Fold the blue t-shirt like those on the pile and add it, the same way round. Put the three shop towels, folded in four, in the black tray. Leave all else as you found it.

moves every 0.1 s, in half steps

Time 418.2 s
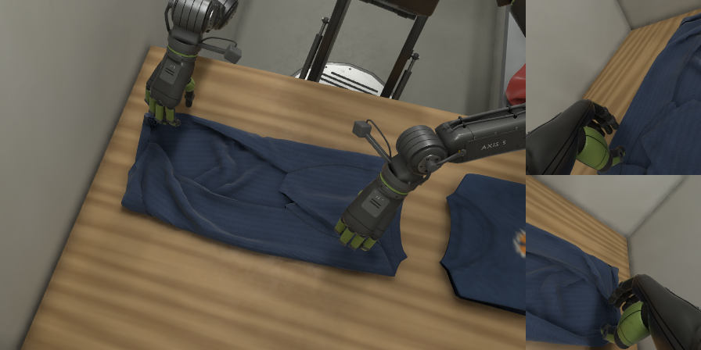C569 R458712368499600500445500417034t515522624i521571626m504571626r487571622l472574609e473715444 L544715308500600500569500573029t515475624i521431625m504432625r487431622l472429609e635658345

hold
hold
hold
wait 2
L499500503
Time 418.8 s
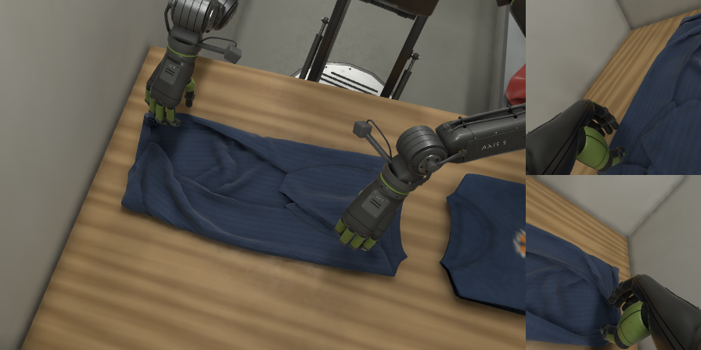C569 R458712368500600500445500416034t515522624i521571626m504571626r487571622l472574609e473715444 L544715308500600500569500573029t515475624i521431625m504432625r487431622l472429609e635658345

hold
hold
hold
B502504503
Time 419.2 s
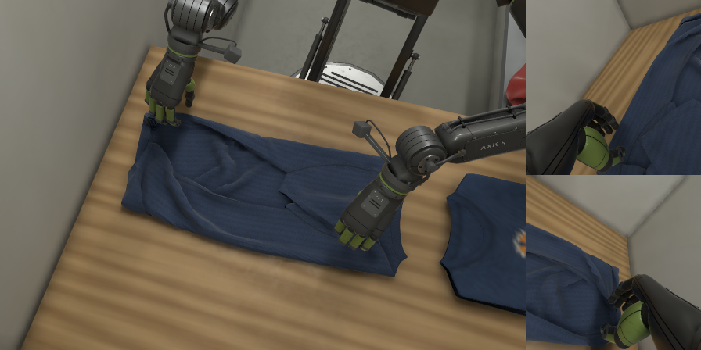C569 R458712368500600500445500416034t515522624i521571626m504571626r487571622l472574609e473715444 L544716308500600500568500573029t515475624i521431625m504432625r487431622l472429609e635658345

B506515511
B511527520
L510502493 B513532524
B511527520
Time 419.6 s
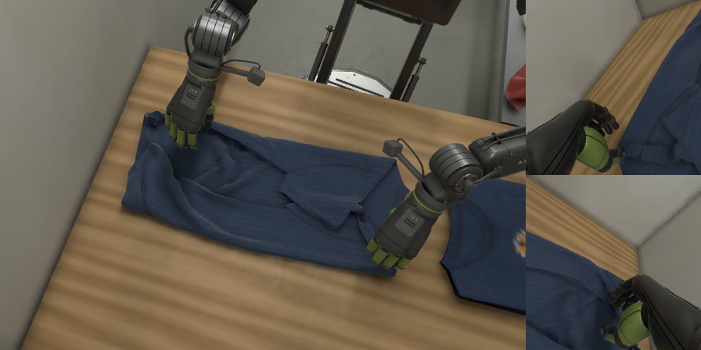C569 R471712352499600500450500413034t515522624i521571626m504571626r487571622l472574609e480715431 L561716297500600500564500577029t515475624i521431625m504432625r487431622l472429609e647658340

B506514509
hold
hold
hold
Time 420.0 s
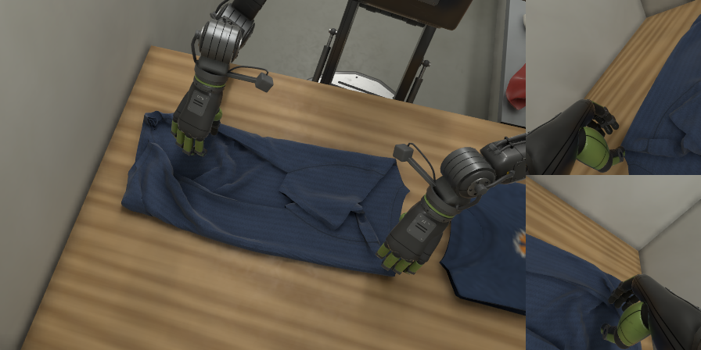C569 R472712352500600500450500413034t515522624i521571626m504571626r487571622l472574609e483715428 L561715298500600499564500577029t515475624i521431625m504432625r487431622l472429609e651658338

hold
L510504493503500501500
hold
hold
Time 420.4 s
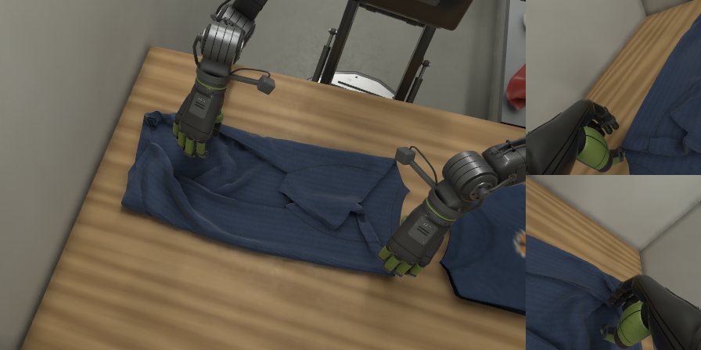C569 R473712350499600500451500413034t515522624i521571626m504571626r487571622l472574609e483715427 L563716296500600500564500577029t515475624i521431625m504432625r487431622l472429609e651658338

hold
R498498504 L499496503
R504498502 Lt500503500i500497500m500497500r500497500l500497500
R516498502 L503498498
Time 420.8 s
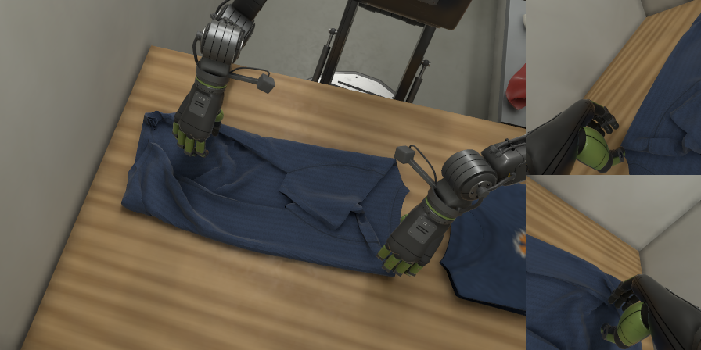C569 R473712351500600500451500413034t515522624i521571626m504571626r487571622l472574609e483715427 L563715296500600500564500577032t515477624i521430625m504430625r487429622l472427609e651658338

R531498504 L508498495500502500500t500502500
R548498507 L512498492500504500500
R560498509500498500500 L514498489500504500500
R568498509 L513498487500506500500
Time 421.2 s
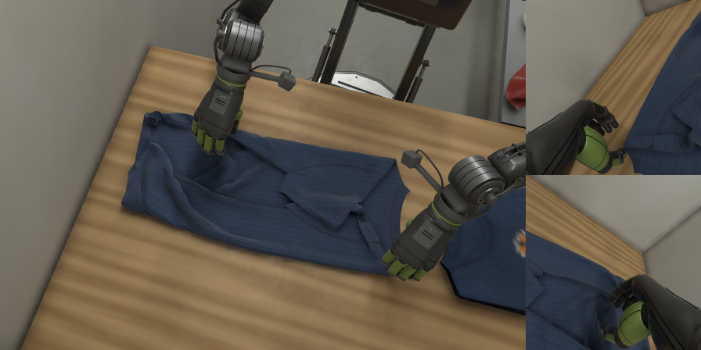C569 R484712352499600500451500413034t515522624i521571626m504571626r487571622l472574609e487717426 L565716294500600501566499575034t515478624i521428625m504429625r487428622l472426609e653658339

R572500508 L513498487498506501500
R576500508 L513498487498506501500
R575498506500498500500e525506484 L511498488500506500500
R574496504e482482488 L510498489500506500500
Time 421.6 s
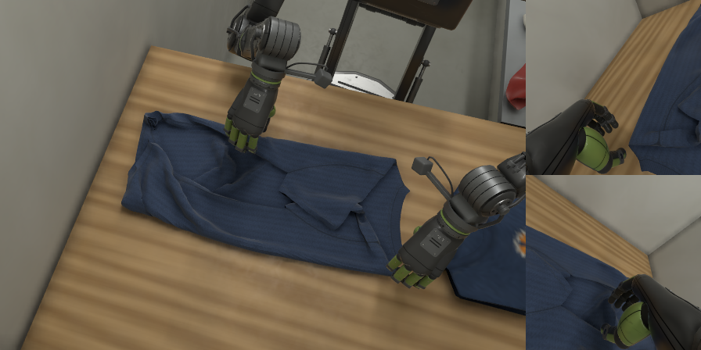C569 R501712353499600500452499412034t515522624i521571626m504571626r487571622l472574609e493719423 L568716291500600500569500572034t515478624i521428625m504429625r487428622l472426609e654659339

R574496504e439454487 L508498490500506500500
R570500505e432440480 L506498491500506500500
R569500503e447438470 L505498492500506500500
R570498502501498497500e465438461 L504498495500506500500
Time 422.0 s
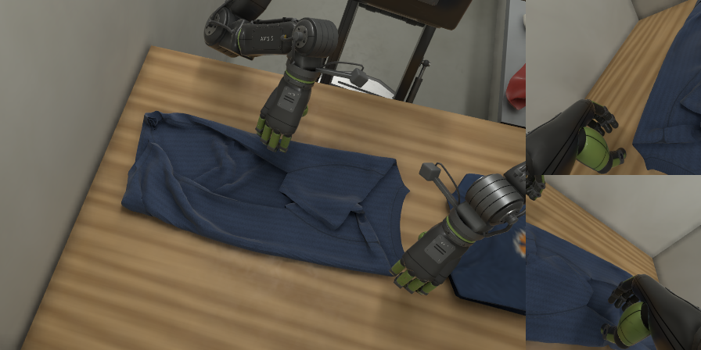C569 R516712354499600500452499412034t515522624i521571626m504571626r487571622l472574609e481708419 L569716289500600500573500569034t515478624i521428625m504429625r487428622l472426609e655659340

R569498500e481442455 L504498495
R569500500e493446452 L504498495500504500500
R568500499e508452450 L502498496498506501500
R567498497500498500500e515456450 L502500499498508501500
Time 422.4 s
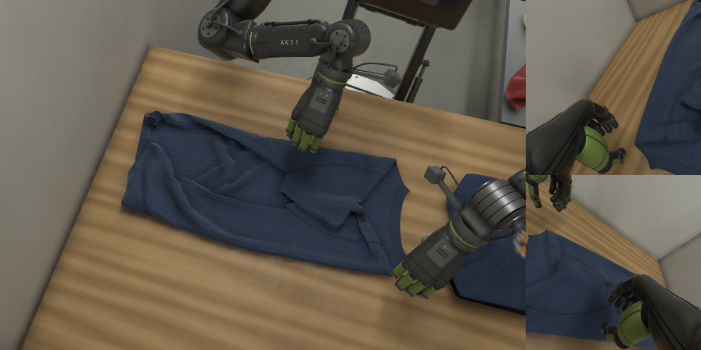C569 R532713353500600500453500412034t515522624i521571626m504571626r487571622l472574609e480696408 L570716287500600500575500566034t515478624i521428625m504429625r487428622l472426609e655659340

R566498495e525462450 L502500499500506500500
R566500495499498498500e532464453 L500498500500506500500
R566500495e536468456 L498500501499506498500
R567502493e538466456 L499502503
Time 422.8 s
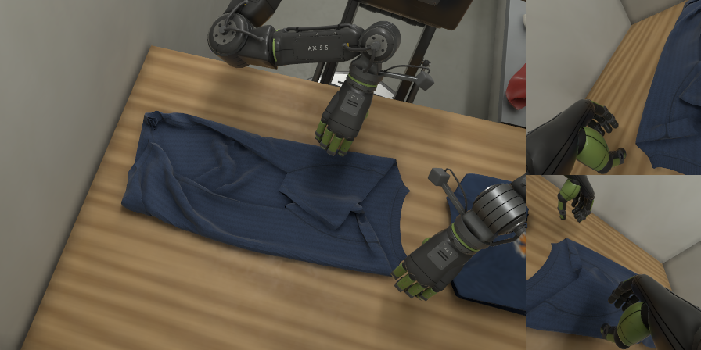C569 R546713352500600500454500411034t515522624i521571626m504571626r487571622l472574609e486689398 L570717287500600500578500562034t515478624i521428625m504429625r487428622l472426609e655660340

R567508493e541462457 L498508504
R564516492e542462461 L493512504
R563524490e544466465 L492518505
R563532490e546468468 L489522505
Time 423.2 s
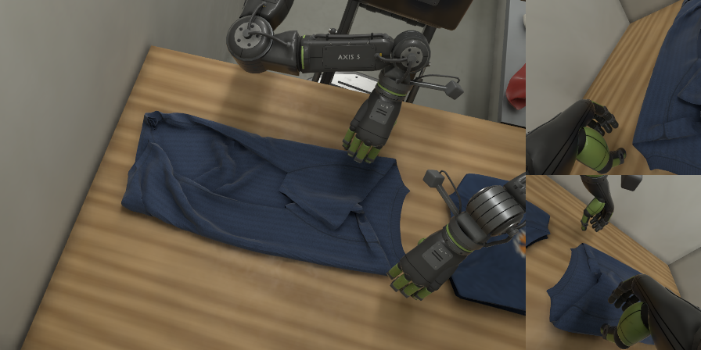C569 R560718350500600500454500411034t515522624i521571626m504571626r487571622l472574609e496681389 L569720287500600500578500563034t515478624i521428625m504429625r487428622l472426609e654661339

R561536491e548472471 L487526506
R556534490e546488480 L487526506
R548532490 L487524506
R539526494 L489518505
